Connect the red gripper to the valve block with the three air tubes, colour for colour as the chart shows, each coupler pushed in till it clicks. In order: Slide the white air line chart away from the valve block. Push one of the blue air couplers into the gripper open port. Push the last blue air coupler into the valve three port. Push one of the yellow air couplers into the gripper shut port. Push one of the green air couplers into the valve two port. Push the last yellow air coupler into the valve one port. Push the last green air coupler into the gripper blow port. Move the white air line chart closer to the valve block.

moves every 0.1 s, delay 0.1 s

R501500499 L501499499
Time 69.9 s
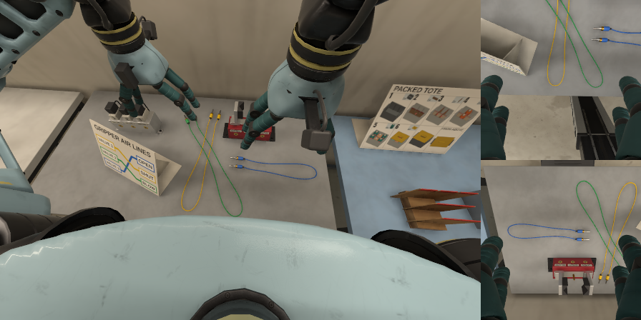C564 R520557287500600500400500507112t519434631i519566631m481566631r481434631e593495267 L458566313500600500600500493111t519566631i519434631m481434631r481566631e393540287

L501500498
L503501496498500498500
L508504493495500495500
L513507489490499492500e499502499
R500499498 L520508485486498488500e498500498
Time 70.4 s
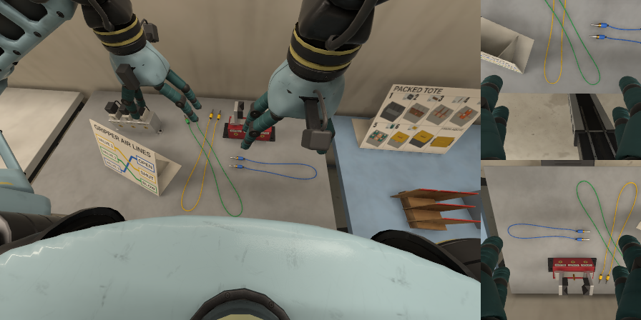C564 R520557287500600500400500507112t519434631i519566631m481566631r481434631e593495267 L460567312503600497600496493111t519566631i519434631m481434631r481566631e393541287

L526508481481496484500e497501497
L532506478477494479500e496504496
L537502476472490475500e496504495
L542496478467485471500e495506494
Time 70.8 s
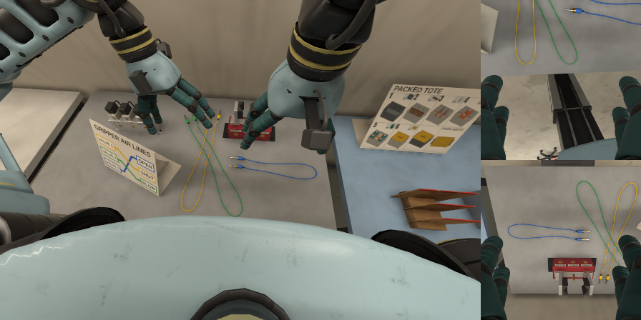C564 R520557287500600500400500507112t519434631i519566631m481566631r481434631e593495267 L469570305522594475597477500111t519566631i519434631m481434631r481566631e392541287

L546487483463479469500e493507492
Re500500501 L548478495459472467500e493507492
Re500500500 L546471512455465466500e492508491
L540468534451457466500e491509490
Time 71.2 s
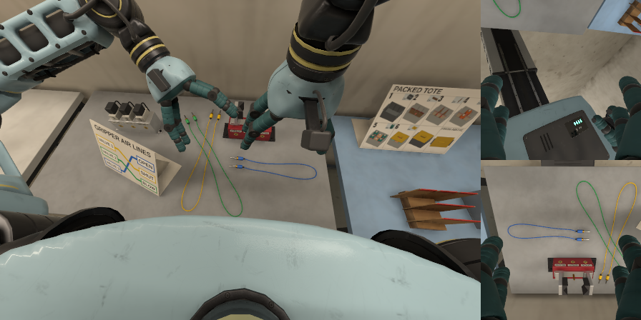C564 R520557287500600500400500507112t519434631i519566631m481566631r481434631e593495267 L485565300560564451580453538111t519566631i519434631m481434631r481566631e390543285

L530468556448452468500e490508489
L516472571449451470500e490506488
L502476574455454472500e490505487
L492477567463459473500e490502487
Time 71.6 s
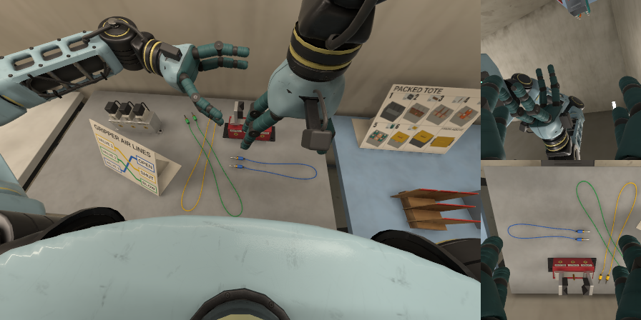C565 R520557287500600500400500507112t519434631i519566631m481566631r481434631e593495266 L496553318595510471531472591111t519566631i519434631m481434631r481566631e388545282

L486478557471464475500e490500487
L482481550476466478500e491498488
Re500501501 L477490548477467482500e492497488
R501500499e500501500 L474502546476467486500e493497488
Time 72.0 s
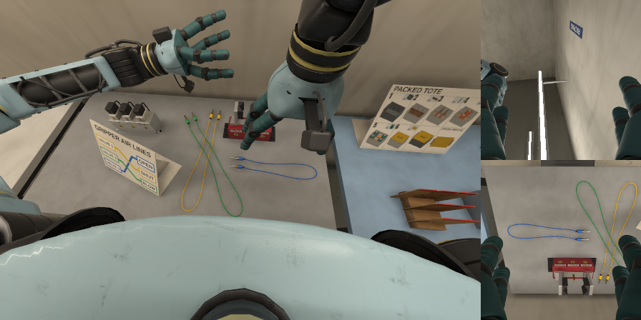C565 R520557287500600500400500507112t519434631i519566631m481566631r481434631e593495266 L491545338597480513487502599111t519566631i519434631m481434631r481566631e385545278

Re500502501 L471516544473468492500e493497488
Re499501501 L474528536472471500500e494495488
L487533520474477513500e495488489
Re501501501 L504535496479489529500e497480492
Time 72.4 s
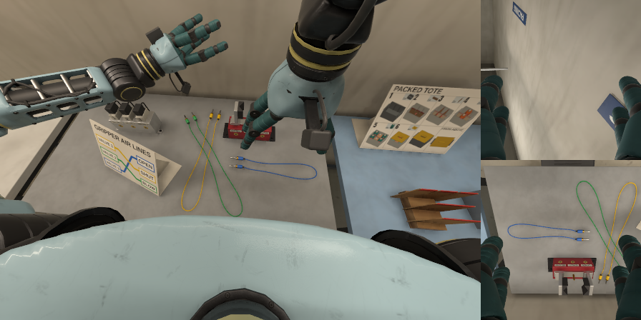C565 R520557287500600500400500507112t519434631i519566631m481566631r481434631e593495266 L482550354584483552455532584111t519566631i519434631m481434631r481566631e383543274

Re500501501 L510542480477500540500e500475496
L494557483466502541500e502477500
L467572496452494536500e506480506
L438579507442480531500e508484510
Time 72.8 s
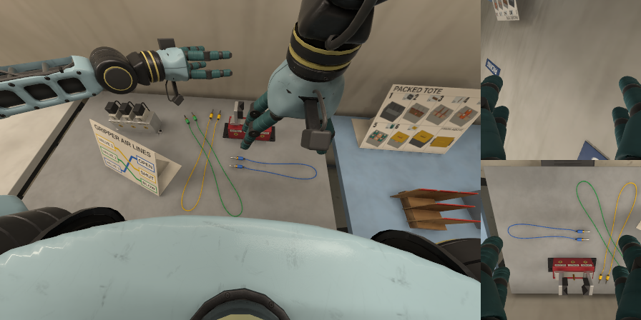C564 R520557287500600500400500507112t519434631i519566631m481566631r481434631e593496267 L482568351578533553438534570111t519566631i519434631m481434631r481566631e382537272

L418575510440467528500e509487512
L407563504442459527500e510490514
L404548495447455527500e510491514
L406533486453453528500e511493515
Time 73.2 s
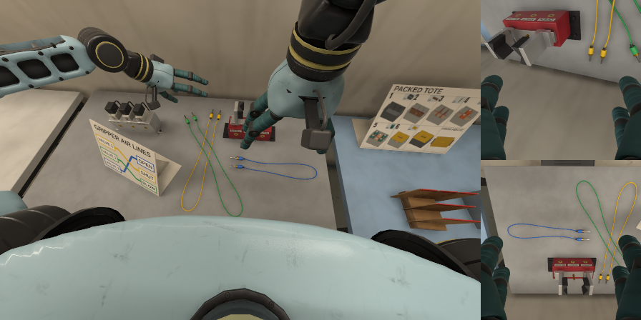C565 R520557287500600500400500507112t519434631i519566631m481566631r481434631e593495266 L455593353544583533410541516111t519566631i519434631m481434631r481566631e384533274

L412519479458453529500
L420506475463454529500
L429496473468457528500
L439489472473460527500
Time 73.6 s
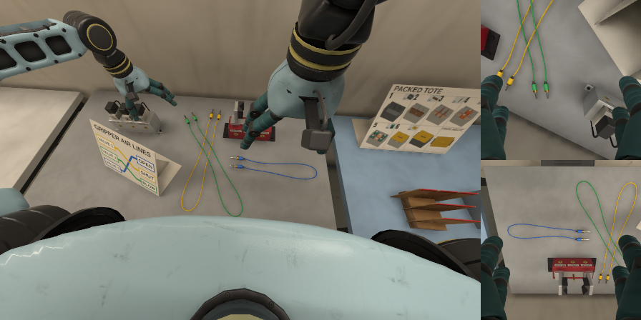C565 R520557287500600500400500507112t519434631i519566631m481566631r481434631e593495267 L425600345507600500411506455111t519566631i519434631m481434631r481566631e387531278

L448484473477464525500
L457481475481469523500
L465481478484474521500e507498509
L473482482487479518500
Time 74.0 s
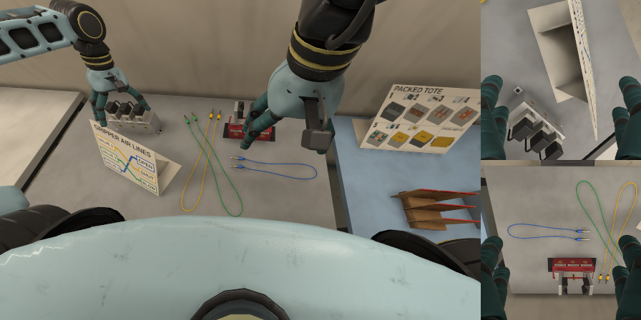C565 R520557287500600500400500507112t519434631i519566631m481566631r481434631e593495266 L407595336486595472438470428111t519566631i519434631m481434631r481566631e389528280

L481485486490483514500
L487489490493488510500
L493493494496493507500
L497496496
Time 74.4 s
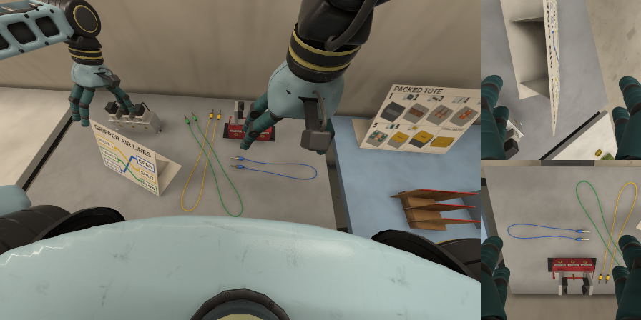C565 R520557287500600500400500507112t519434631i519566631m481566631r481434631e593495267 L401591331479589458457453423111t519566631i519434631m481434631r481566631e390528281

hold
hold
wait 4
L502498498
hold
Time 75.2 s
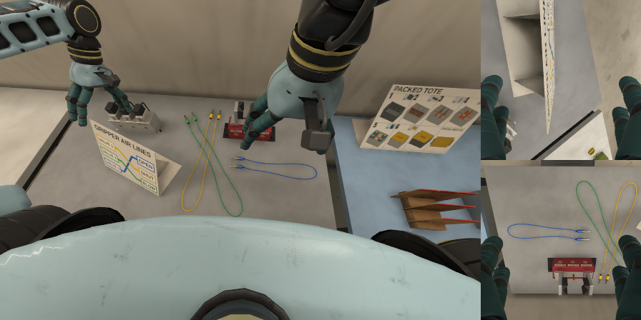C565 R520557287500600500400500507112t519434631i519566631m481566631r481434631e593495267 L400590331478588457460452422111t519566631i519434631m481434631r481566631e390528282

hold
hold
L501507498t500497500i500504500m500504500r500496500
L501516498t500488500i500512500m500512500r500488500
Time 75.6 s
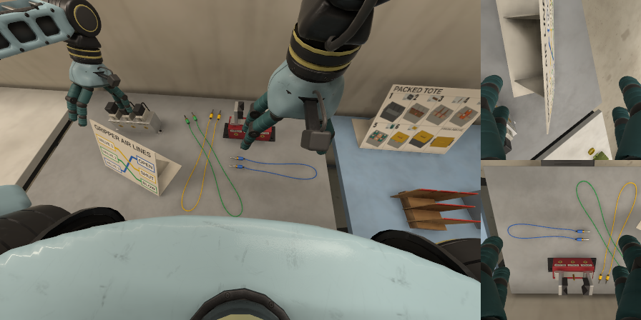C565 R520557287500600500400500507112t519434631i519566631m481566631r481434631e593495267 L400590330478588457460452422111t519566631i519434631m481434631r481566631e390528282

L501528498t500488500i500512500m500512500r500488500
L501535499t500489500i500511500m500511500r500489500
L501533499500500500500t500489500i500511500m500511500r500489500
L501526498t500489500i500511500m500511500r500489500e501515506
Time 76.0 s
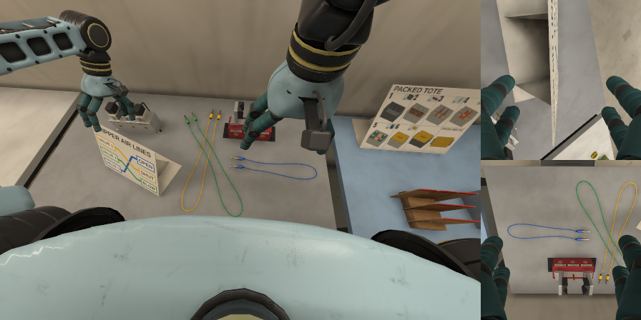C565 R520557287500600500400500507112t519434631i519566631m481566631r481434631e593495267 L400599330477587457460451423088t519552631i519447631m481447631r481553631e391531283

L501516498t500489500i500511500m500511500r500489500
Lt500489500i500511500m500511500r500489500
Lt500489500i500511500m500511500r500489500
Lt500489500i500511500m500511500r500489500
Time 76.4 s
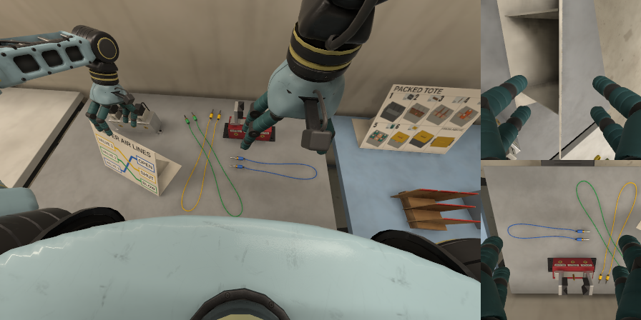C565 R520557287500600500400500507112t519434631i519566631m481566631r481434631e593495266 L400605330478587457460451423061t519538631i519460632m481460632r481540632e391534284

Lt500495500i500510500m500510500r500490500
Lt500496500i500505500m500505500r500495500
Lt500497499i500502499m500502499r500498499
L501500498t500491498i500510498m500510498r500490498
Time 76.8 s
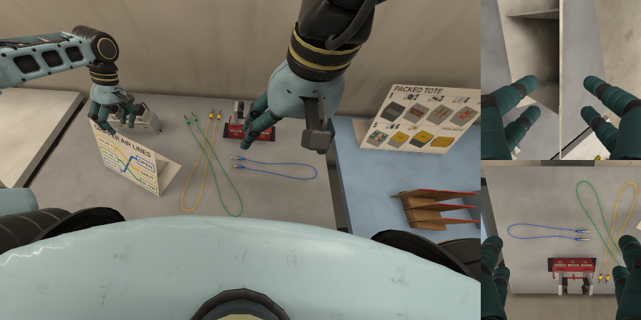C565 R520557287500600500400500507112t519434631i519566631m481566631r481434631e593495266 L400605330478587457460451423043t519530631i519470632m481470632r481530632e390534284

L499506495t500499500i500502500m500502500r500498500
L497513492500499500500
L495521488
L495525486
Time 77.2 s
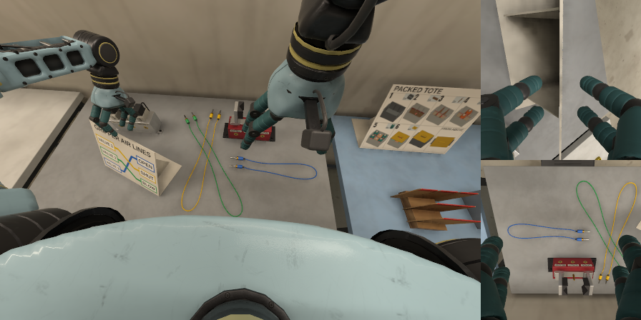C565 R520557287500600500400500507112t519434631i519566631m481566631r481434631e593495266 L399608329478587457460451422037t519527631i519473631m481473631r481527631e390535283

L495524487i500499500m500499500r500501500e493514493
L496519489
L498511493
hold
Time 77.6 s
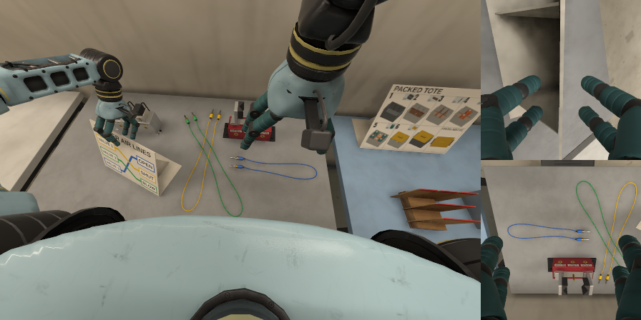C565 R520557287500600500400500507112t519434631i519566631m481566631r481434631e594495267 L398615325478587457460451422039t519528631i519472631m481472631r481528631e388539281

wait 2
Lt500498500i500502500m500502500r500498500
Lt500495500i500505500m500505500r500494500
L500500498t500495500i500505500m500505500
Lt500495500i500506500m500506500r500494500
